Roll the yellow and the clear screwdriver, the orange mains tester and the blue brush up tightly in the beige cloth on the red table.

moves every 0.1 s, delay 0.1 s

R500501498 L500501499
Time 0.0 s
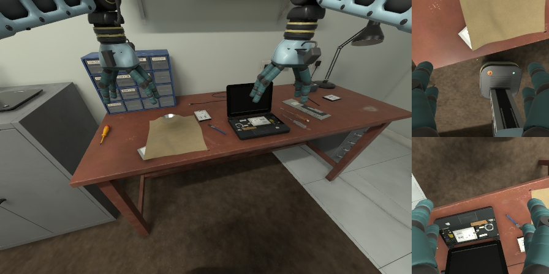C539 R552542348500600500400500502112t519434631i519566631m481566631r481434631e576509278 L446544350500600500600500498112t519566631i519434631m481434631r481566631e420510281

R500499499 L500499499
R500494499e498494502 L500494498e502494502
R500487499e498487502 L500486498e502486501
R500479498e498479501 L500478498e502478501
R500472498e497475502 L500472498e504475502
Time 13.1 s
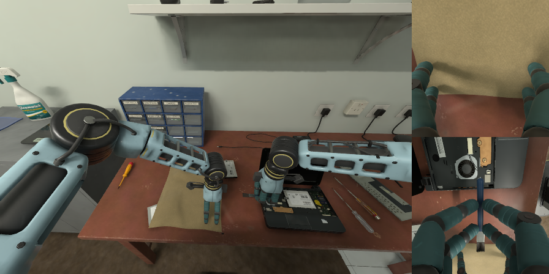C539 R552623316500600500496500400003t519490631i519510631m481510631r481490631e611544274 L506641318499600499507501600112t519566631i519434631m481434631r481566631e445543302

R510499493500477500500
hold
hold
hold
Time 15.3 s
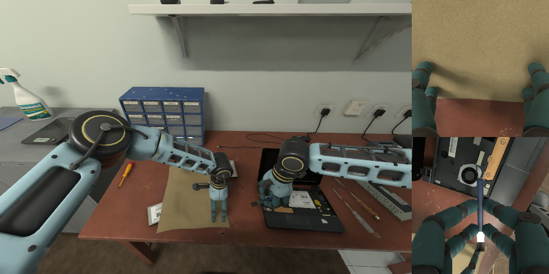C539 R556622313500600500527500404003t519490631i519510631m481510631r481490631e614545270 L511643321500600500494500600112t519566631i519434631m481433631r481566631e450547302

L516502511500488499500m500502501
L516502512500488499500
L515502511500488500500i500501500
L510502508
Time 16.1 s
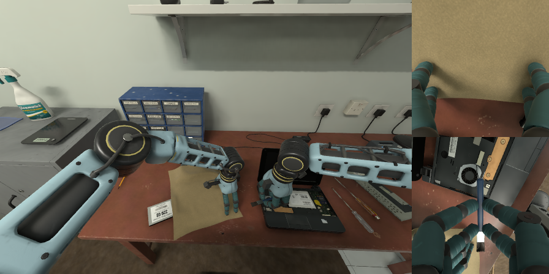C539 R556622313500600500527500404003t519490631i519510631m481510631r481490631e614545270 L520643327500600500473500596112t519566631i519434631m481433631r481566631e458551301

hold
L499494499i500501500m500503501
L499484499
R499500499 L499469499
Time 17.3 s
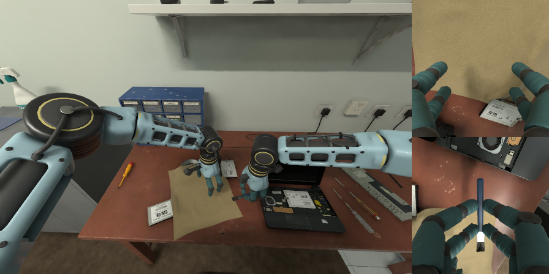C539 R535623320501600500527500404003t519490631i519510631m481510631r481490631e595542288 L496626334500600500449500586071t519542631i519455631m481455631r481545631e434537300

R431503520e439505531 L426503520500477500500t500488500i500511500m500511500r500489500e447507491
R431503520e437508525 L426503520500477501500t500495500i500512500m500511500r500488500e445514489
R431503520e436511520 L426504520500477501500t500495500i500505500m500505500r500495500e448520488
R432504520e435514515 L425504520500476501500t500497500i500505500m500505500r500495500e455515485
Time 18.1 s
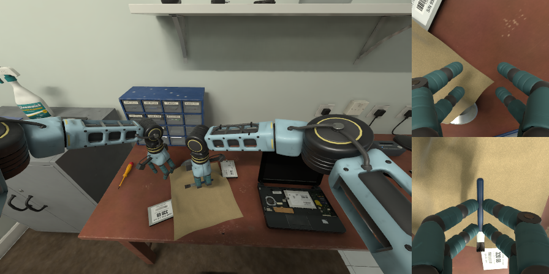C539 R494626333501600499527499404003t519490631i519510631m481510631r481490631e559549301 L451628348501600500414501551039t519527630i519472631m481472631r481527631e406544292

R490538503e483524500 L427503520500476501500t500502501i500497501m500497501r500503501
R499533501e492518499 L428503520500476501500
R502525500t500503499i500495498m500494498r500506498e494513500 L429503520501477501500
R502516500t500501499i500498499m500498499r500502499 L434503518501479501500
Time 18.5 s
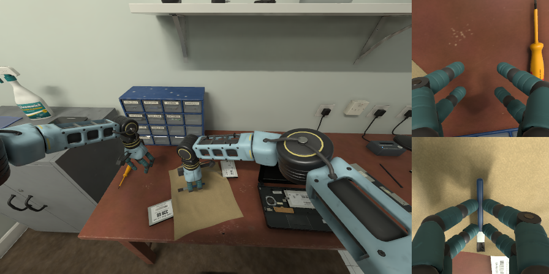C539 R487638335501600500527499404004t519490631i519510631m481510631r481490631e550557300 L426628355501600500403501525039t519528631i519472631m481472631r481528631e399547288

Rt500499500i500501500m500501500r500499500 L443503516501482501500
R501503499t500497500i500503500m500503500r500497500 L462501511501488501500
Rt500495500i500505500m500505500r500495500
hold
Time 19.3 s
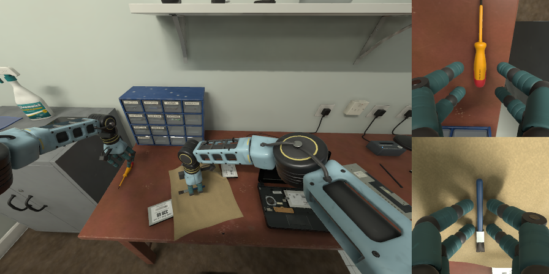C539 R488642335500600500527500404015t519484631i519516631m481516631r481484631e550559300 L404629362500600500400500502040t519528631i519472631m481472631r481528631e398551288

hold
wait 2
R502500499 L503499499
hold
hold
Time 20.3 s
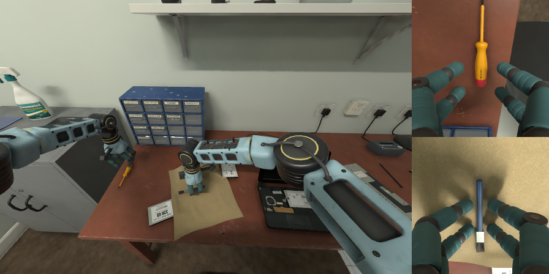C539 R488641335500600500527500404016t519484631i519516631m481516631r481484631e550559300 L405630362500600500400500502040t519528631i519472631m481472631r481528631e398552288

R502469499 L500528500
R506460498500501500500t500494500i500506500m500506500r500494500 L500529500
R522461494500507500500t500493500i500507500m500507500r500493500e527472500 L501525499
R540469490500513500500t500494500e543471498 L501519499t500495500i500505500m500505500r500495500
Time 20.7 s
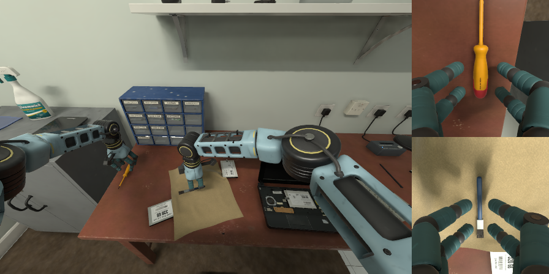C539 R489631335500600501526501404022t519481631i519519631m481519631r481481631e553554301 L405638362501600500400501503040t519528631i519472631m481472631r481528631e400555290

R559482486499519500500e557475495 L501511498
R570493483499522500500e564480490 Lt500495500i500505500m500505500r500495500
R574500482499524500500m500501500e566486485 L501502499t500495500i500505500m500505500r500495500
R576503481499524500500e566489479 Lt500496500i500505500m500505500r500495500
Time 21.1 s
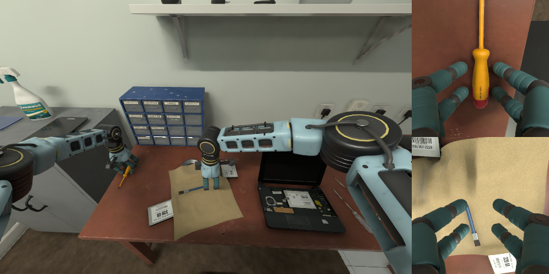C539 R510625330500600501502501400030t519477631i519523631m481523631r481477631e575544298 L405642362500600500400500503028t519522631i519478631m481477631r481522631e401558291

R576503481499525500500e564492474 Lt500496500i500505500m500505500r500495500
R577503480499525500500e561494469 Lt500496500i500505500m500505500r500495500
R577503481499525499500 Lt500496500i500505500m500505500r500495500
R576504481499524499500 Lt500496500i500505500m500501500r500500499
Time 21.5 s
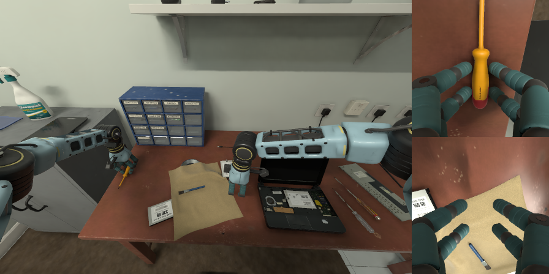C539 R532626325499600501478501402030t519477631i519523631m481523631r481477631e591542291 L405642362501600500400501503018t519517631i519483631m481481632r481519631e401558291

R576504481499524499500e557512453 Lt500500501i500502500m500500499r500500499
R576504481499525500500e553518448 Lt500496499i500507498m500509497r500491497
R576504481499525500500e550524442 Lt500491496i500514494m500517494r500483494
R577504481499525499500e543525439 Lt500487494i500519491m500522491r500478491
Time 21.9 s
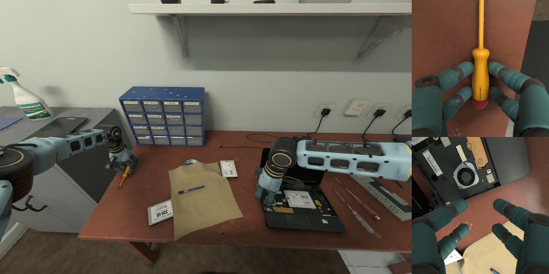C539 R556626319499600501452500412030t519477631i519523631m481524631r481477631e610545276 L404642362500600500400500503015t519516631i519485631m481482631r481518631e401558291

R577504481499525499500e535522438 Lr500479492
R577504481499525499500
R576504481500525499500
R576505481500525499500
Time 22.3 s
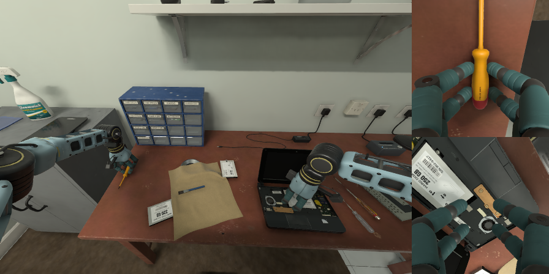C539 R581627314499600501429499429030t519477631i519523631m481524631r481477631e623553255 L404642362500600500400500503013t519514630i519485631m481483631r481517631e400558291

R576505481499524498500 L500500499
R576504481499524499500
R577504481499525499500
R577504481500525499500
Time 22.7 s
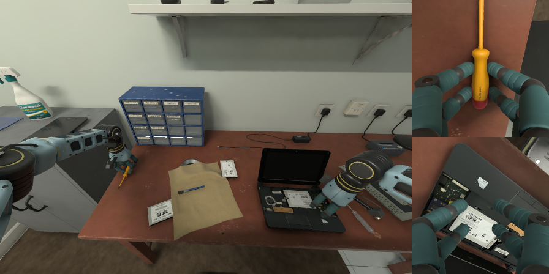C539 R606628308499600501413499451030t519477631i519523631m481524631r481477631e627559237 L404642362500600500400500503013t519514630i519485631m481483631r481517631e400558291

R577504480499525499500
R575504480499524499500
R570503482499523499500
R562503484500520498500
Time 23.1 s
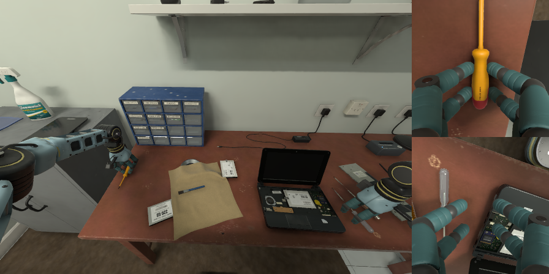C539 R631629302499600500403499477030t519477631i519523631m481524631r481477631e627562227 L404642362500600500400500503013t519514630i519485631m481483631r481517631e400558291

R543502489500514498500
R523502493
hold
hold
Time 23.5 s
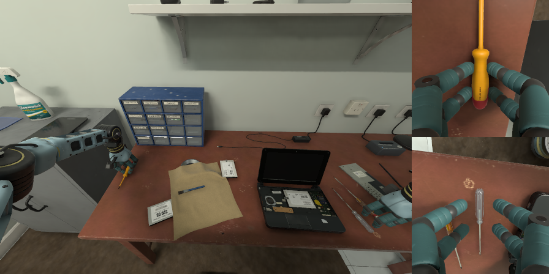C539 R644629299500600500400500492030t519477631i519523631m481524631r481477631e626563225 L404642362500600500400500503013t519514630i519485631m481483631r481517631e400558291

hold
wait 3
R499500499 L498501499
hold
L498501499
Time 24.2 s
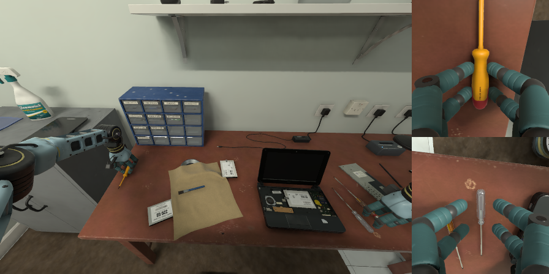C539 R645629299500600500400500493030t519477631i519523631m481524631r481477631e626563225 L404642362500600500400500503013t519514630i519485631m481483631r481517631e400558291

hold
R499501499
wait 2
R499511500
R499522501
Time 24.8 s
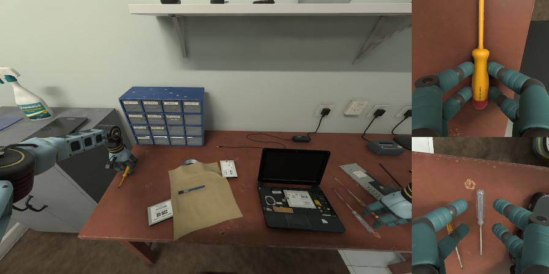C539 R644630299500600500400500493030t519477631i519523631m481524631r481477631e626563225 L404642362500600500400500503013t519514630i519485631m481483631r481517631e400559291

R499530501500499500500
R500531500
R500526500
R500521499
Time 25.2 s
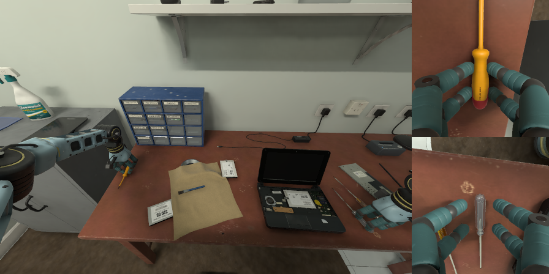C539 R644639299500600500400500492030t519477631i519523631m481524631r481477631e627562227 L404642362500600500400500503013t519514630i519485631m481483631r481517631e400559291

R499513499
hold
hold
Rt500505500i500496500m500496500r500505500
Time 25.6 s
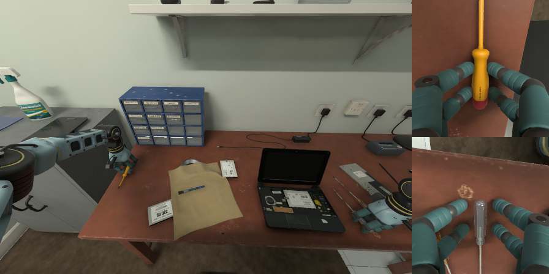C539 R645642299500600500400500492030t519477631i519523631m481523631r481476631e627562229 L404642362500600500400500503013t519514630i519485631m481483631r481517631e401559291

hold
Ri500496500m500496500
Rt500505500i500496500m500495500r500505500
Ri500496500r500505500
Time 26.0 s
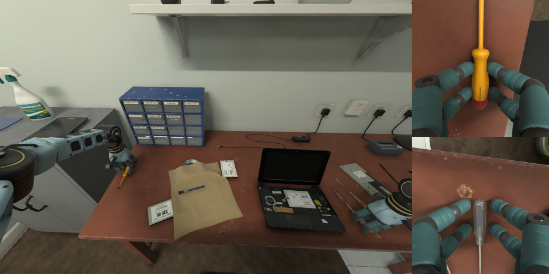C539 R645642299500600500400500492021t519482631i519519631m481520631r481481631e627562229 L404642362500600500400500503013t519514630i519485631m481483631r481517631e401559291

Rt500505500i500496500m500496500r500505500
R500502499t500505500i500496500m500495500r500505500
Rt500505500i500496500r500505500
Rt500499500i500501500m500495500r500505500
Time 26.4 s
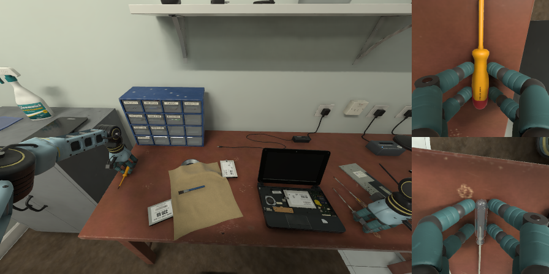C539 R645642299500600500400500492014t519486631i519517631m481516631r481485631e627562229 L404642362500600500400500503013t519514630i519485631m481483631r481517631e401559291

Rt500502499i500497499m500498499r500503499
Rt500505498i500492497m500493497r500507497
Rt500508497i500489496m500490496r500510496
hold
Rt500506498
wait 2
R500493499 L500492499
R500484499 L500482499
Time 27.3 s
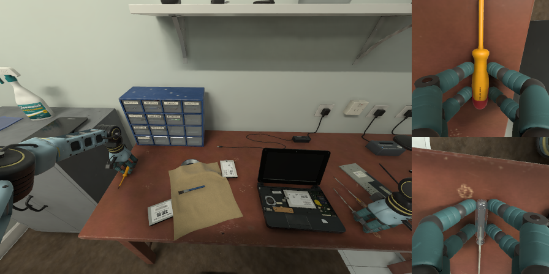C539 R645642299500600500400500492012t519488631i519516631m481514631r481486631e627562229 L404642362500600500400500503013t519514630i519485631m481483631r481517631e401559291

R499469499 L500468498
R496459497500501500500 L502460495500501500500
R484457493500504500500 L508460486500508500500
R468463488500508500500e497507479 L516467476500517500500e479481480
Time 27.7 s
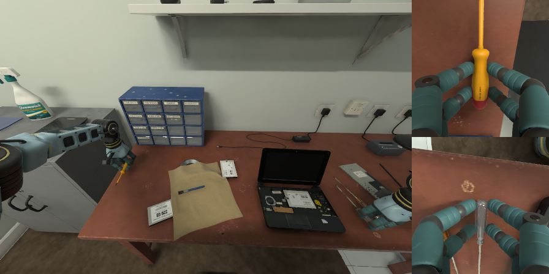C539 R644634299500600500400500492012t519488631i519516631m481514631r481487631e627562226 L404633362500600500400500503013t519514630i519485631m481483631r481517631e398554289

R451477486500510500500e496509479 L525480463500527500500e474488474
R439488487500511500500e497507484 L532490453500535500500e473492471
R432497491500514501500e498503493 L537497447499539500500
R429500495500517501500e500500502 L539500444499541500500
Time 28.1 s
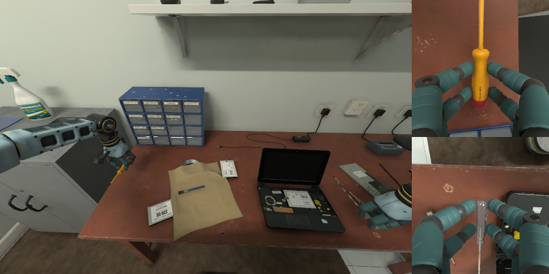C539 R631625296501600501400501502012t519488631i519516631m481514631r481487631e625564219 L411625352500600501404499528013t519514630i519485631m481483631r481517631e390549281

R428501499500519501500e502498512 L541501444499542500500
R427501501500519501500 L541502443499542499500
R427501502500519501500 L540502443499542499500
R427501502500518501500 L539502443499541500500
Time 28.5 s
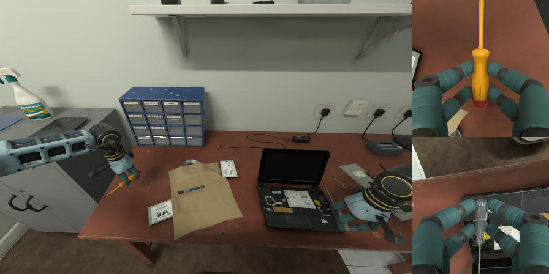C539 R608625296501600501402501522012t519488631i519516631m481514631r481487631e626564221 L424624334499600501427499569013t519514630i519485631m481483631r481517631e383548273

R427501503500517501500 L536501448499538500500
R427501503500517502500 L531501456499532500500
R428501505500517502500 L520502470499521499500
R428501506500517502500 L510502484499511499500
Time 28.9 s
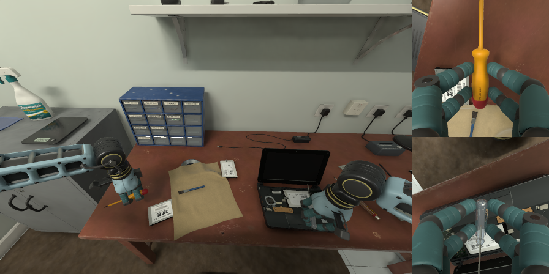C539 R581625297501600500410501543012t519488631i519516631m481514631r481487631e627558240 L437624316499600501467498594013t519514630i519485631m481483631r481517631e381549268

R428501508500517501500e481480573
R428501510500517501500e473479575
R428501512500517501500e462480576
R429501514500517501500e456485571 Lt500489496i500519491r500480492
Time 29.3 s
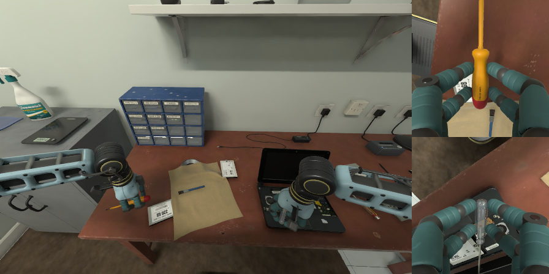C539 R558624301501600500420501560012t519488631i519516631m481514631r481487631e619552265 L439625313500600501472499596013t519514630i519485631m481483631r481517631e381549268

R429501516501517502500e451490564
R430501518501517502500e447494557
R430501520501517502500e442498551
R431501523501517501500e438498545
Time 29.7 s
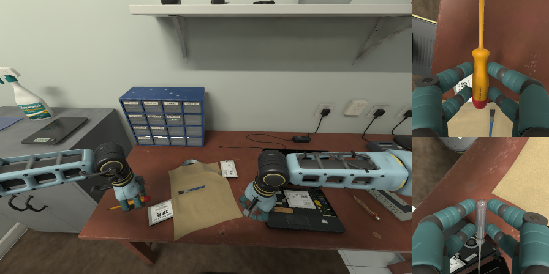C539 R535625307501600500433501574012t519488631i519516631m481514631r481487631e602549285 L439625313500600500472500596013t519515630i519486631m481483631r481517631e381549268

R432501524500517501500
R432501525501517501500
R433500525501517501500
R433501524501517501500
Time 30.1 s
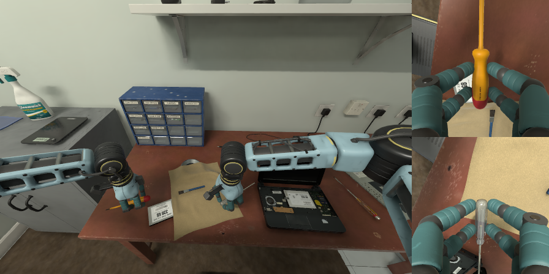C539 R516624314501600499447501584012t519488631i519516631m481514631r481487631e586549295 L439625313500600500472500596013t519515630i519486631m481483631r481517631e381549268

R433502525501517501500e433507514
R435505524501517502500e432508509
R445516521501514502500e441514504
R458528515501511501500
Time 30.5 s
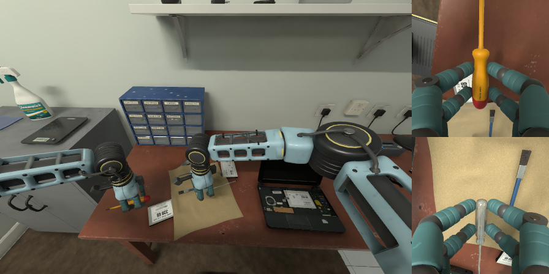C539 R491625324501600499466501594012t519488631i519516631m481514631r481487631e559553301 L439625313500600500472500596013t519515630i519486631m481483631r481517631e381549268

R475536508
R488538504
R496533500
R500527499t500504499i500493498m500493498r500507498
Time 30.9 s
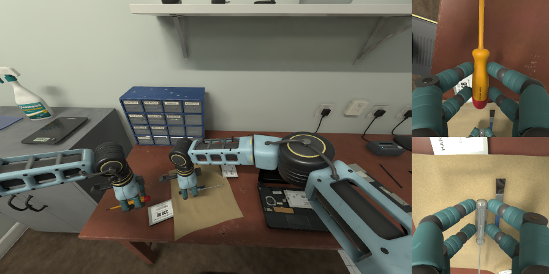C539 R483635327501600499473501596012t519488631i519516631m481514631r481487631e552559301 L439625313500600500472500596013t519515630i519486631m481483631r481517631e381549268

R500516499501500501500t500501499i500498499m500498499r500502499
Rt500499500i500501500m500501500r500499500
Rt500497500i500503500m500503500r500497500
R501501499t500496500i500504500m500504500r500496500
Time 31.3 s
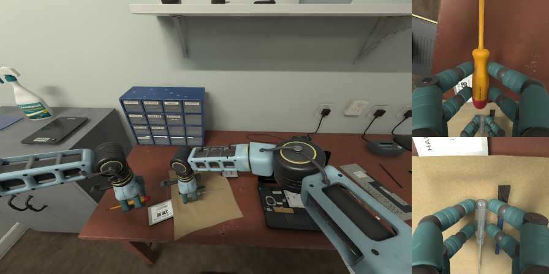C539 R483642327501600500473500596014t519487631i519517631m481515631r481486631e550563300 L439625313500600500472500596013t519515630i519486631m481483631r481517631e381549268

hold
Rt500497500i500500499m500502500
Ri500498500
Rr500499500
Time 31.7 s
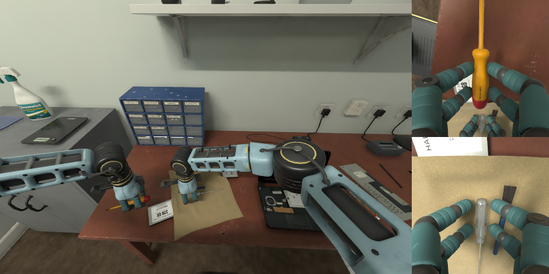C539 R483642327500600500473500596021t519483631i519520631m481519631r481482631e550563300 L439625313500600500472500596013t519515630i519486631m481483631r481517631e381549268

Rt500499500i500500501
R501500499t500499500r500499500
R501495499
R501489499
R501480499
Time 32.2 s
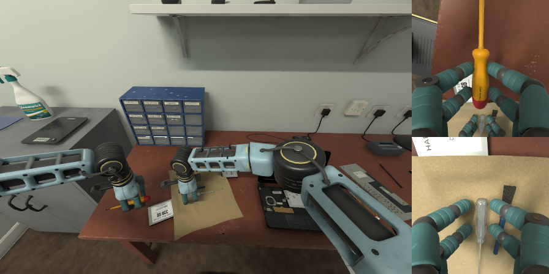C539 R483641327500600500473500596022t519481631i519519631m481519631r481481631e551563300 L439625313500600500472500596013t519515630i519486631m481483631r481517631e381549268

R501475499m500501500
R501473499e503482501
R501475499
R500483499
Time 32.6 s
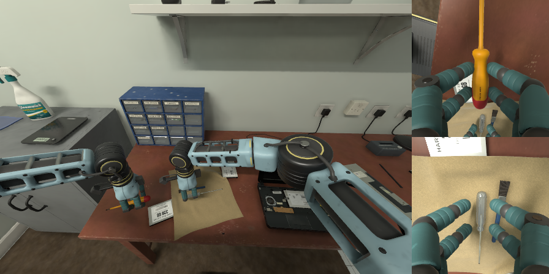C539 R483634327500600500473500596022t519481631i519519631m481519631r481481631e552559301 L439625313500600500472500596013t519515630i519486631m481483631r481517631e381549268

hold
hold
R501500499
hold
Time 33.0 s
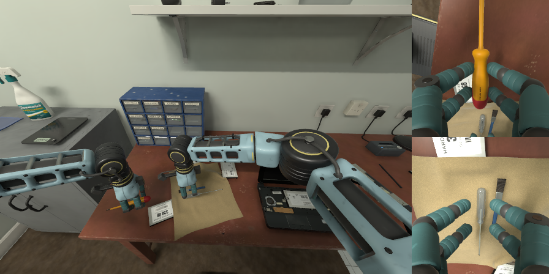C539 R483630327500600500473500596022t519481631i519519631m481520631r481481631e552557301 L439625313500600500472500596013t519515630i519486631m481483631r481517631e381549268

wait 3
R502501499 L502500499
hold
hold
L502501499
R501500499
hold
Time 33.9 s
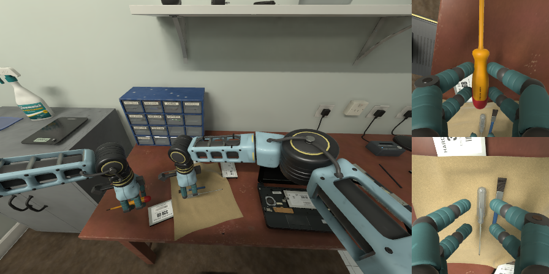C539 R483630327500600500473500596022t519481631i519519631m481520631r481481631e552557301 L440625313500600500472500596013t519515630i519486631m481483631r481517631e381549268

hold
Rt500497501i500503501m500502501r500497501
Rt500486503i500514503m500513503r500486503
Rt500472503i500530503m500530503r500470503
Rt500463500i500539500m500539500r500460500
Rt500467497i500534497m500534497r500466497
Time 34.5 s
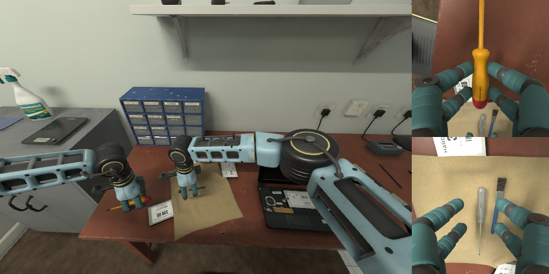C539 R483630327500600500473500596049t519467634i519532634m481532634r481468634e553557301 L440625313500600500472500596013t519515630i519486631m481483631r481517631e381549268

hold
hold
hold
hold
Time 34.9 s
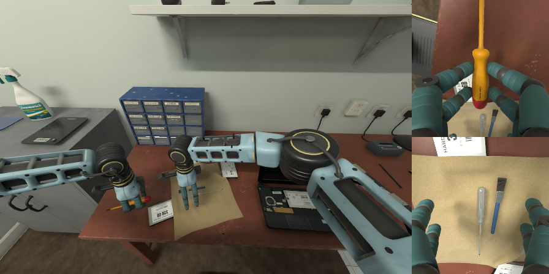C539 R483630327500600500473500596112t519434631i519564632m481564632r481436632e553557301 L440625313500600500472500596013t519515630i519486631m481483631r481517631e381549268

R521501498500495500500t500512500i500489500m500488500r500511500
R542502497500490500500m500488500
R563502496500486500500t500511499i500490499m500489499r500511499 L501500499
R573503495500484500500t500510499i500491499m500490499r500510499e567493493
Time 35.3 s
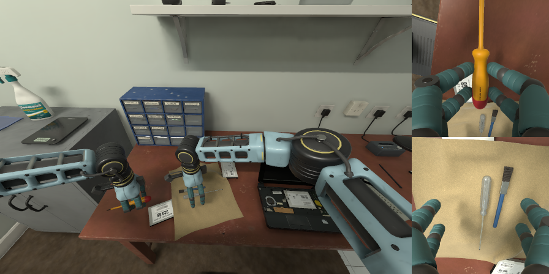C539 R491630327500600500467500594095t519445632i519556632m481555632r481444632e558556301 L440625313501600500472500596013t519515630i519486631m481483631r481517631e382549268

R578503494500482500500t500511497i500490499m500489497r500510499e569492487
R579503494500482500500t500512490i500489495m500488491r500512493e568492481
R579503493499482499500t500517484i500488489m500484485r500513488e566492475
R579503494499482499500t500515485i500483483m500484484r500517483
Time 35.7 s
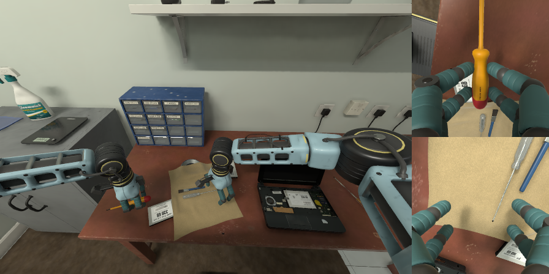C539 R519631325499600501447499585063t519463622i519542627m481539624r481459626e586553295 L439625313501600500472500596013t519515630i519486631m481483631r481517631e381549268

R579503494499481499500t500511488i500485484m500488487r500514485
R579503494499481499500t500509493i500489488m500491491r500510489
R580503493499481499500t500503497i500492492m500493494r500508493e553500456
R580503493500482499500t500503498i500494496m500498497r500502497e546499454
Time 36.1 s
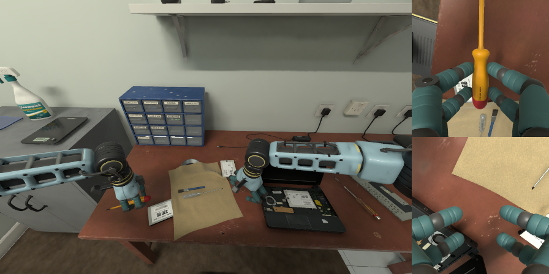C539 R541631323499600500432499573036t519475610i519527612m481526611r481473612e601553286 L439624313500600500472500596013t519515630i519486631m481483631r481517631e381549268

R580503494500482499500t500502499i500497498m500497499r500503498 Le503495503
R579504494500482499500m500498499r500501499
R579503494500481499500t500503499i500497498m500495498r500504498
R579504494499481499500t500501500i500498500m500499500r500502500
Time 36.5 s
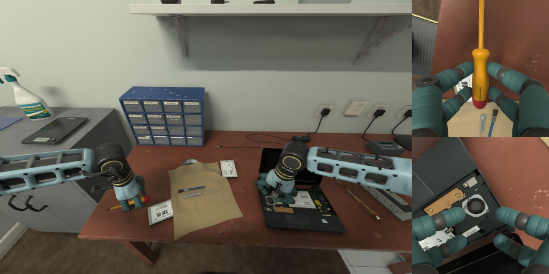C539 R567632322499600501418499557030t519478609i519523609m481523609r481476609e616553270 L439625313500600500472500596013t519515630i519486631m481483631r481517631e381548268

R579503494500482499500i500499500
R579503494500482499500
R579503494500482499500
R580503494500481498500
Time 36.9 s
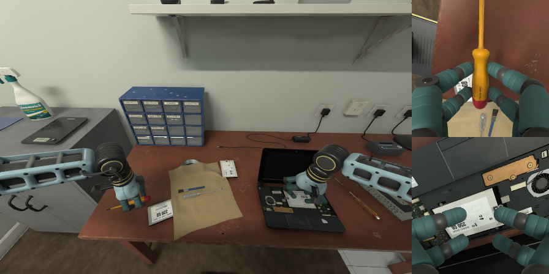C539 R593633320499600501408499539027t519478609i519522609m481522609r481478609e624556254 L439625313500600500472500596013t519515630i519486631m481483631r481517631e381548268

R580504494500481498500
R580504494500482498500
R579503494500482499500
R579503494500482499500
